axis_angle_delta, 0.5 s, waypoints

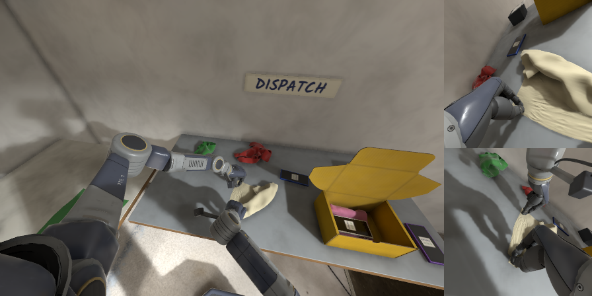R 416 32 16, 3 0 -100, 98 -18 3, 0, tips 15 34 125, 19 47 124, 6 45 63, -10 43 56, -22 42 51. L 588 18 16, 2 -3 -100, -58 81 -3, 0, tips 14 -41 125, 17 -50 125, 7 -45 62, -10 -43 56, -22 -42 51. Base. Head 10 42. Camera 114 15 685, 73 13 -67, 17 -98 0

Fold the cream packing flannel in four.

right position: 0.0 0.0 0.4; rotation: -0.71 0.68 -0.20 0.2; thumb: 0.1 1.6 -0.5; index: 0.1 -1.0 -0.5; middle: 0.0 0.0 0.0; ring: 0.0 0.0 0.0; little: 0.0 0.0 0.0
left position: 0.1 0.1 0.5; rotation: 0.80 0.55 -0.24 1.7; gripper: 1.2; thumb: 0.0 1.8 -0.1; index: -0.2 -2.0 0.0; middle: -0.1 0.0 0.8; ring: 0.0 0.1 0.6; little: 0.0 0.1 0.6
